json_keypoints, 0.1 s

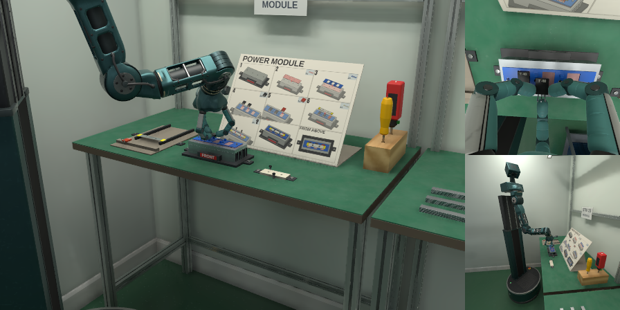R 416 153 865, 4 9 -99, 27 -96 -8, 21, tips 0 -21 137, 16 10 136, -15 9 136. Base. Camera 159 -1182 1303, 22 91 -34, 97 -24 -1
{"arm": {"points": [410.8, 141.9, 983.9, 410.5, 172.6, 866.1, 421.4, 132.9, 863.0], "thumb": [0.0, -20.5, 136.5], "index": [16.5, 9.5, 136.4], "middle": [-14.9, 8.6, 135.8]}, "base": [0.0, 0.0, 0.000]}

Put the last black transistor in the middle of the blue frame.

{"arm": {"points": [419.5, 138.1, 977.3, 419.9, 167.4, 859.3, 430.4, 129.4, 856.5], "thumb": [0.0, -19.7, 135.4], "index": [15.0, 8.8, 135.4], "middle": [-14.9, 8.6, 135.9]}, "base": [-0.1, 0.0, -0.001]}
